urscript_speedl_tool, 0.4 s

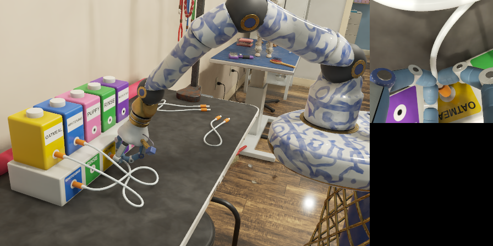R -152 547 932, -32 94 10, -93 -30 -19, 1, tips 0 -2 133, 10 11 133, -9 4 130. Base. Camera 582, 3 40 92, 100 -7 0

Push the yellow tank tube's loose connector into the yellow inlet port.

speedl(in_tool([-0.011, 0.017, 0.012, -0.01, 0.00, -0.01]), a=5)
rq_move(215)
set_thumb([0.000, 0.000, 0.000])
set_index([0.000, 0.000, 0.000])
set_middle([0.000, 0.000, 0.000])
set_base([-0.001, 0.000, 0.001])
